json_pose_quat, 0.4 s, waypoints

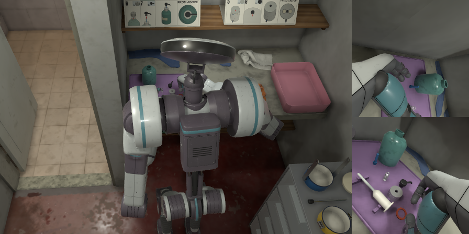R 579 -77 36, 6 1 -100, 97 22 6, 15, tips 24 33 133, 26 81 134, 8 55 91. L 542 126 105, 79 -59 -18, -40 -71 58, 108, tips 21 6 153, 30 -122 155, 6 -122 154. Base. Camera -676 232 1480, 59 -13 -80, -16 -99 4
{"right": {"position": [0.579, -0.077, 0.036], "rotation": [0.019, 0.625, 0.780, 0.024], "gripper": 0.015, "thumb": [0.024, 0.033, 0.133], "index": [0.026, 0.081, 0.134], "middle": [0.008, 0.055, 0.091]}, "left": {"position": [0.542, 0.126, 0.105], "rotation": [0.382, 0.768, -0.004, 0.514], "gripper": 0.108, "thumb": [0.021, 0.006, 0.153], "index": [0.030, -0.122, 0.155], "middle": [0.006, -0.122, 0.154]}, "base": [0.000, 0.000, 0.000]}

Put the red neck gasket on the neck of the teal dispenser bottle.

{"right": {"position": [0.577, -0.070, 0.008], "gripper": 0.016, "index": [0.026, 0.083, 0.135], "middle": [0.008, 0.054, 0.093]}, "left": {"position": [0.542, 0.126, 0.106], "thumb": [0.022, 0.006, 0.153]}}
